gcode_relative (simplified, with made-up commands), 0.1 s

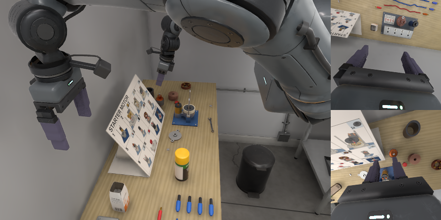R 473 -357 201, 28 0 -96, -2 -100 0, 37. L 518 322 479, 0 0 -100, 0 100 0, 94. Base. Camera 256 654 797, 15 -78 -60, -99 -17 -3

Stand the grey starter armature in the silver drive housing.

T1 G91 G1 X2.3 Y-6.1 Z-10.2 A0.0 B3.0 C-1.7 S37.2
